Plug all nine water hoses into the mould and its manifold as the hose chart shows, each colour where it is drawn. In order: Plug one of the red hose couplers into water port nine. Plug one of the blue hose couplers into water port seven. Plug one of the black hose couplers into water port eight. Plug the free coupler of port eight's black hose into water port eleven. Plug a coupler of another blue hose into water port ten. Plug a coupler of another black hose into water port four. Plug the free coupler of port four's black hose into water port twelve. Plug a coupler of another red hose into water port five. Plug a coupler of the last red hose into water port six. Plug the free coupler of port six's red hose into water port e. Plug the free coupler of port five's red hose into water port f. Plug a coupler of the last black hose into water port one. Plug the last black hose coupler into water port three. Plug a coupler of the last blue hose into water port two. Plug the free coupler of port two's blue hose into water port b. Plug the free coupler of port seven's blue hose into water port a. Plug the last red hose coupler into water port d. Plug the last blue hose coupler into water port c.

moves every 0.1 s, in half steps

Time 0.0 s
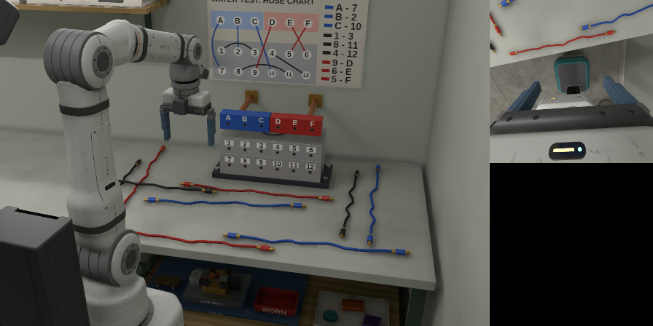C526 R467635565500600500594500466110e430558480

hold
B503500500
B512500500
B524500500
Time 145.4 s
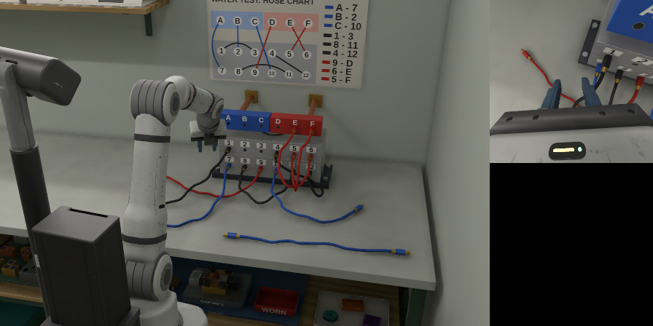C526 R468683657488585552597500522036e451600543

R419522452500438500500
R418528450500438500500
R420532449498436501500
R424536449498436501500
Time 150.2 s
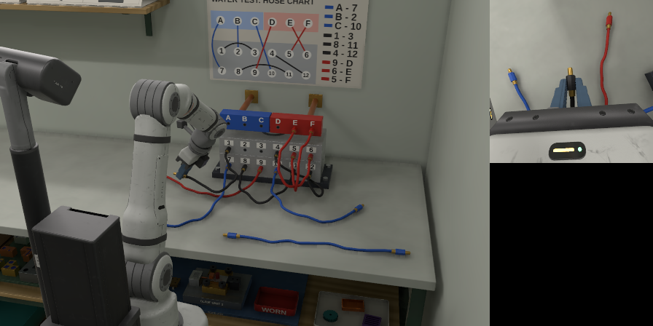C526 R453693634456585529556501583015e451599540

R587466532502556499500
R589466531499556498500
R590470530499556498500
R592478529500556500500
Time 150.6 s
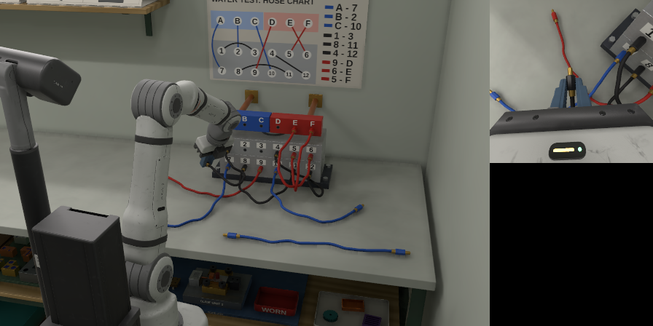C526 R470687640470585543582500557015e453598537

R595484529500556500500
R595492529499556498500
R594498528501556497500
R595506529501556497500
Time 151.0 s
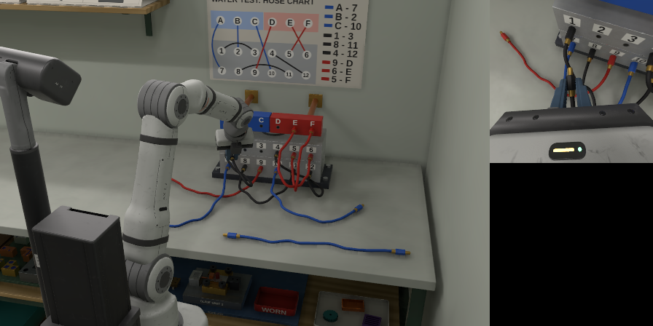C526 R494685646493585552599500513015e456599539

R595514529500554500500
R588518536500548500500
R574522541499540498500
R548520538499526498500
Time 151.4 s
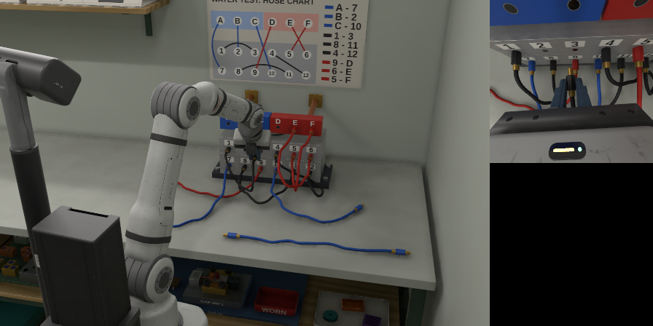C526 R511689654510585551598500480015e462604547

R524516530502514499500
R508508516
hold
hold
hold
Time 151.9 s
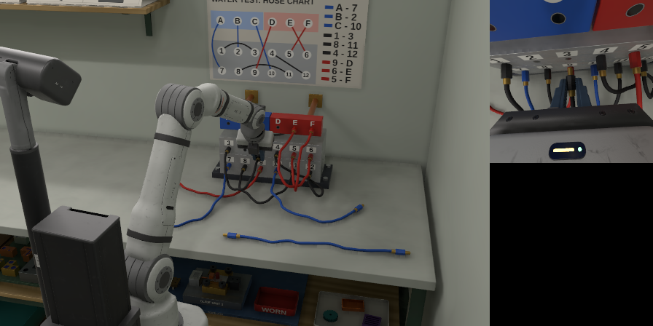C526 R513691657513585552597500476015e464606551

R501496509
R501494521
R501496521
R503498515
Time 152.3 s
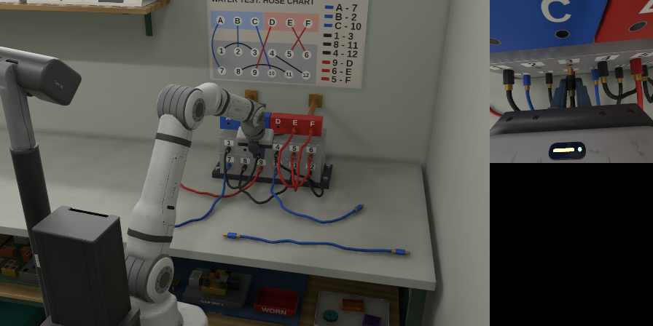C526 R514690660512585551597500477015e464607553

R503498512
R503500512
R503500512
R503502515
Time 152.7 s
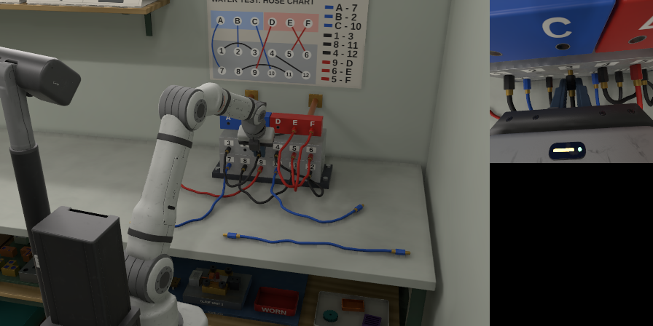C526 R514690662512585551597500477015e465608555

hold
hold
hold
R503502515
R505502526
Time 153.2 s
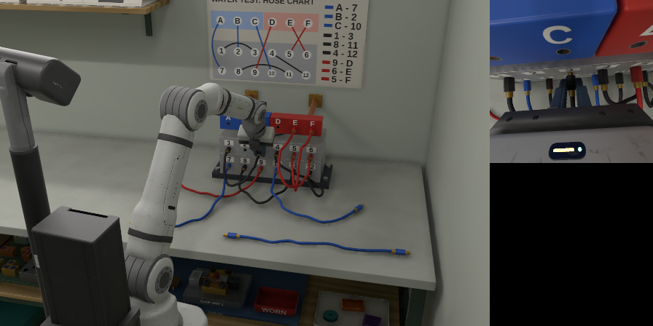C526 R514690663512585551597500477015e465609556

R506502532
R507502533
R505502530
R506502532
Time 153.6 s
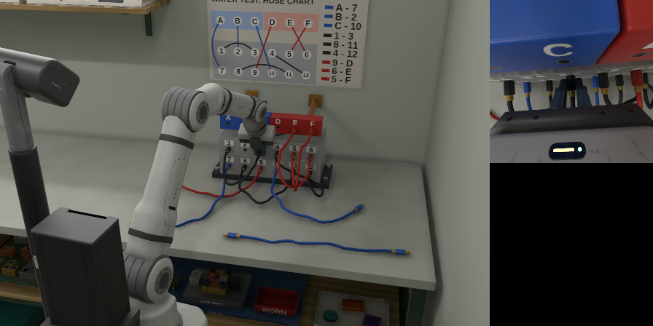C526 R515690664512586549597500477015e466610558

hold
R507500529
R503500519
R501500509508500497507
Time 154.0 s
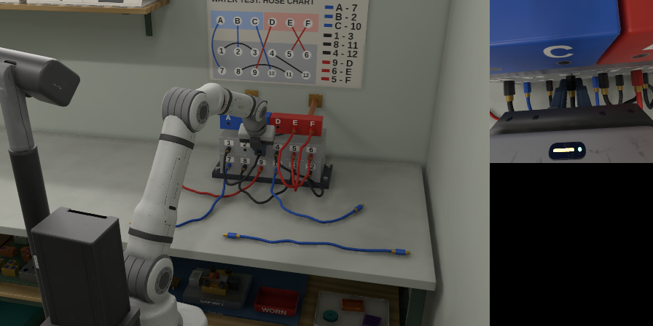C526 R515690664512586549597500477015e466610558

R499500503506500498500
R499500498
R498500497
hold
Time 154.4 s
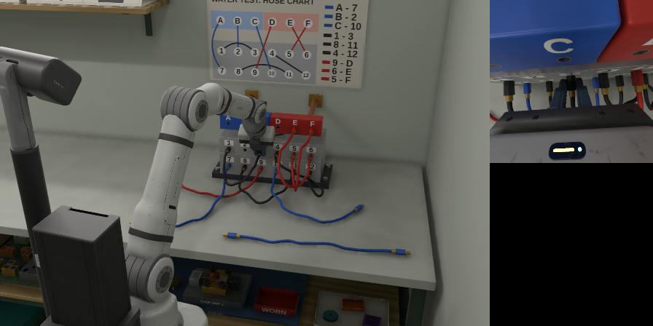C526 R515690664513585551597500476016e465609556

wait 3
R499500498500500500520
R500500500
hold
R499498498500498500500
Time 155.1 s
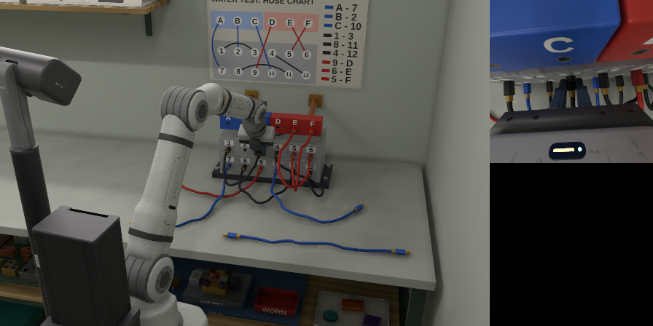C526 R515690664513585551597500476016e465609556

R494482483500494500500
R485464462500488500500
R469454430500474500500
R461458413500458500500
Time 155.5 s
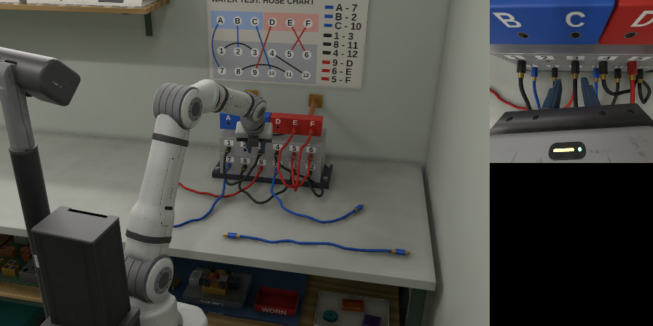C526 R510683654506585553600499491036e463605549

R457484411498448501500
R453496404501442502500
R451506394501438502500
R453518390498436501500
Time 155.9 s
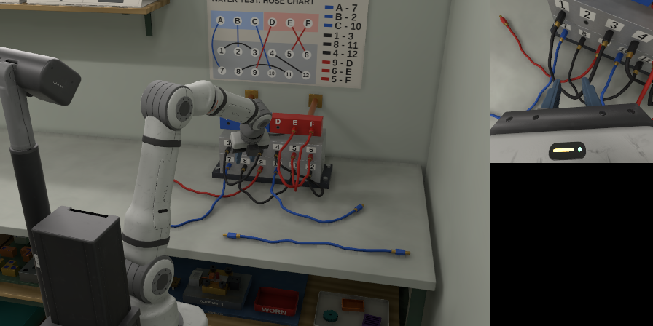C526 R501682636486585551596499528036e459599535

R457532385498434501500
R462542382500434500500
R471548381500434500500
R480552384498434501500
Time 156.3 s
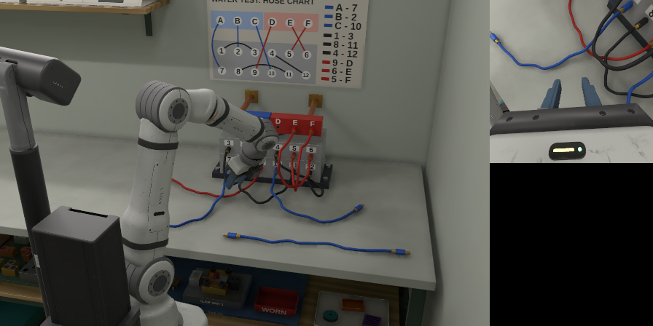C526 R493690611464585539572499569036e458597528

R491556387498436501500
R498558390498436501500
R502562404497442499500
R502566422497454499500
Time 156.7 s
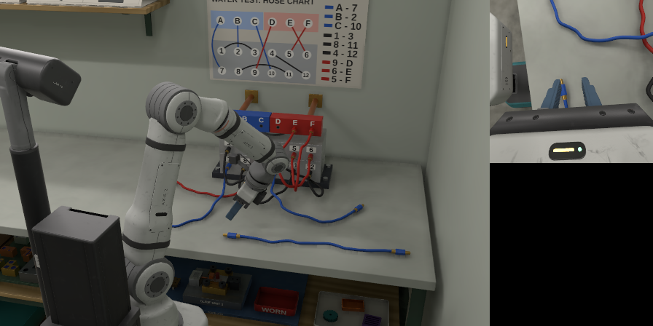C526 R491705586450585516530499595036e463598529

R502556451498470501500
R502542477498486501500
R502524492
R501508497499498498500
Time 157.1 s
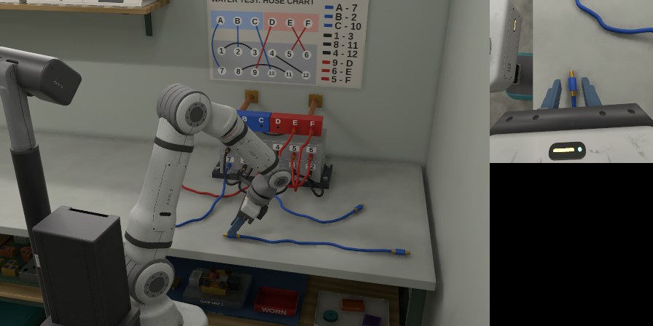C526 R492712581448585511520500598036e468600532

hold
hold
R501508502500500500497
R500518500500500500496
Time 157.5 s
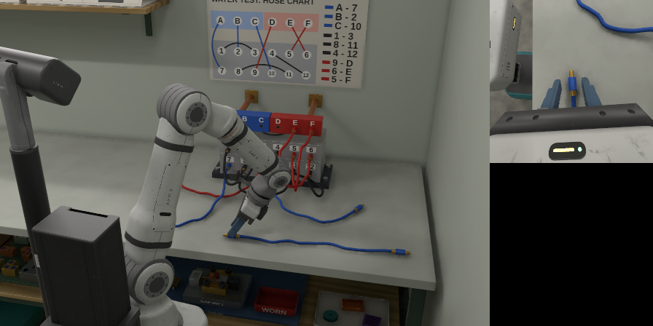C526 R492713582448585510520500598036e468600532

R500522500
R500522500
R501516502
R501510502500498500500
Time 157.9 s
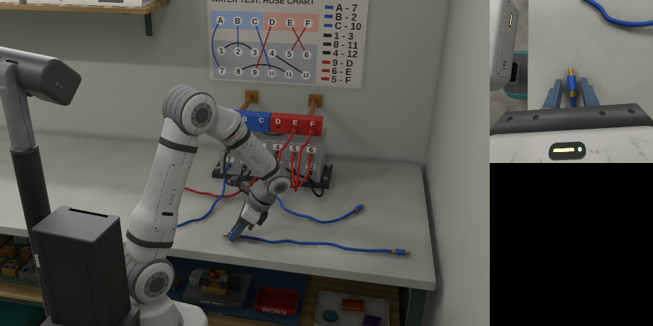C526 R492718582448585510519500598032e471602534

R500506500
R500502500500500500497
hold
R500502500500500500468
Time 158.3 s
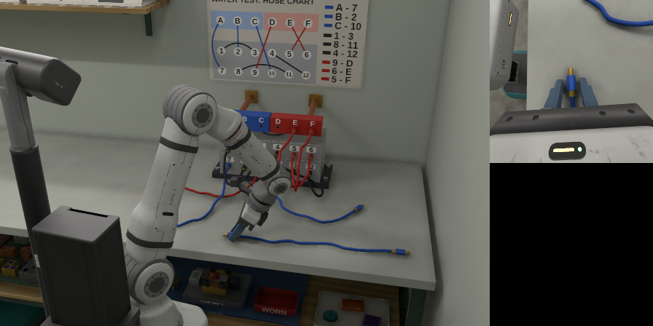C526 R492718582448585510519500598025e471602534

hold
hold
hold
hold
hold
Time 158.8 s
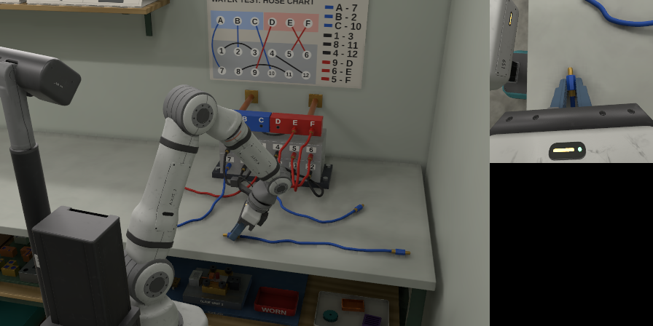C526 R492718582448585510519500598015e471602534

R488480503500504500500
R473460510500510500500
R445446521500520500500
R421444532500530500500
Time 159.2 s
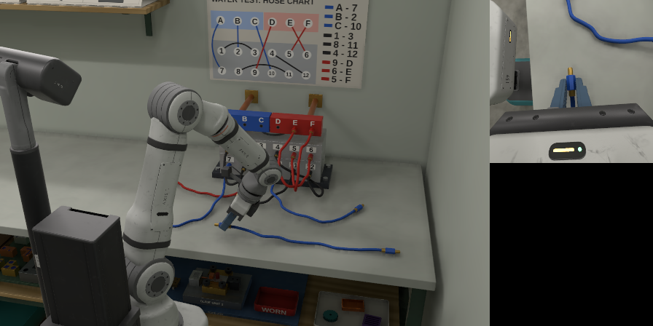C526 R483709585450585516530500596015e463599530

R402446539500536500500
R395450544500540500500
R394454549501544502500
R397454554501544502500
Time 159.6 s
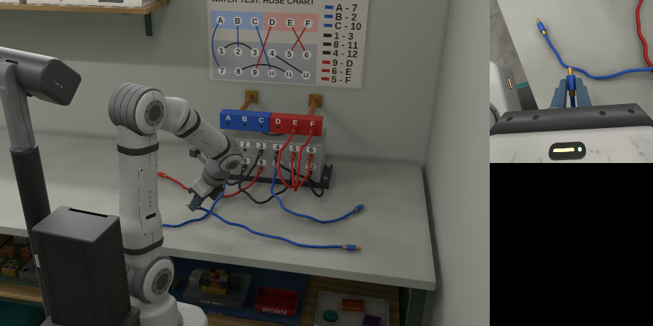C526 R461699596457585530557500582015e446594517

R403452560501544502500
R416448568501546502500
R450440582501546502500
R490434592500546500500
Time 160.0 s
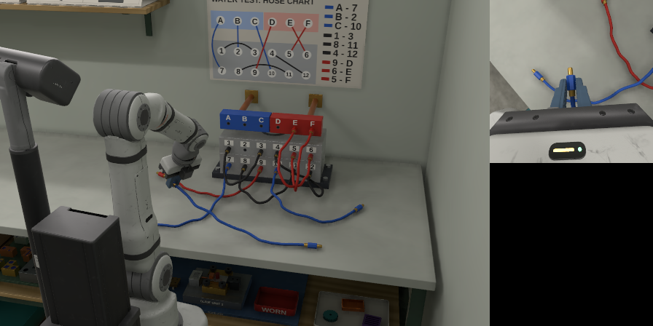C526 R447688609468585541579500562015e440594507

R537440595500546500500
R573452588501544502500
R598470582501546502500
R608490576500548500500
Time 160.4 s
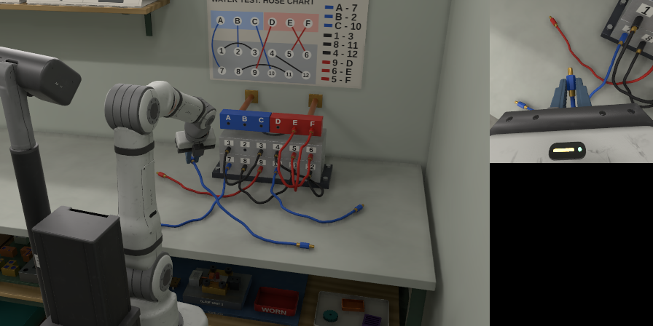C526 R464678630485585550596501528015e443594517

R612506571501550497500
R614518570501550497500
R609530573501548497500
R600538574502544499500
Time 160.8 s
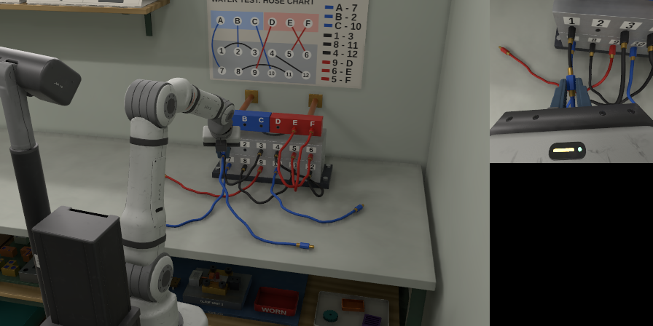C526 R485682644502585552600500496015e450597532

R583540573502534499500
R562538567499524498500
R537530554499512498500
R518520539502506499500
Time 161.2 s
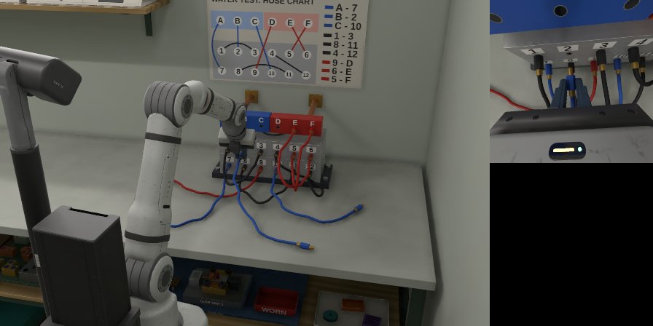C526 R499690659512585551597500477015e457603548

R506510517502502499500
hold
hold
hold
R499496510
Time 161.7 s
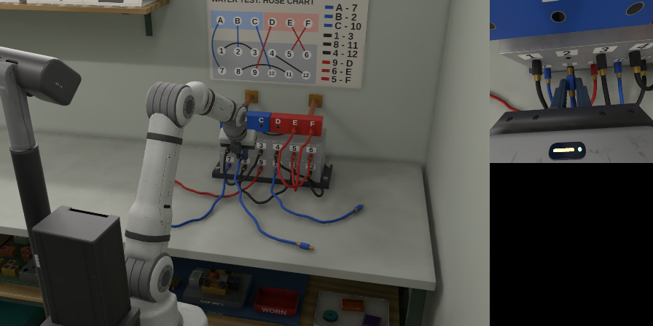C526 R500691660513585552597500477015e458604551

R500494519
R501496521
R504498517
R503500512
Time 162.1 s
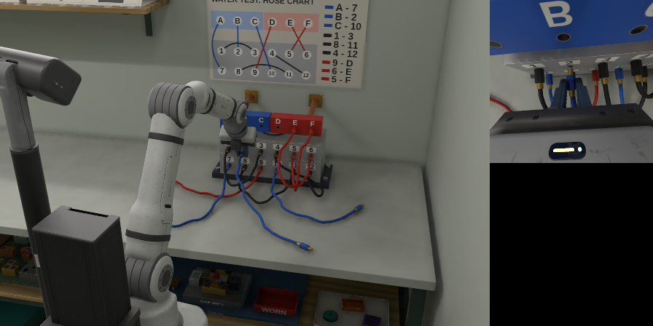C526 R500690664512585551597500477015e459606553

R503500512
R503500512
R501502513
R502502511
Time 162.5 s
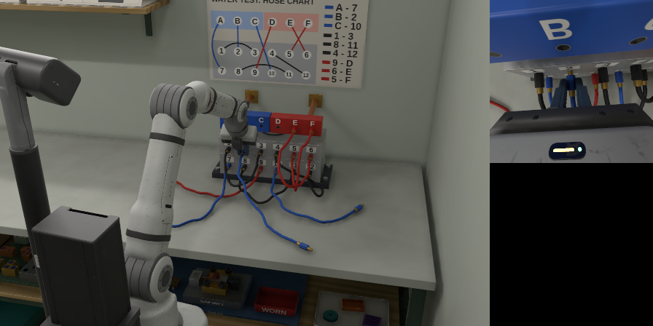C526 R501690666513585551597500477015e460607555

hold
hold
R503502515
R503502524
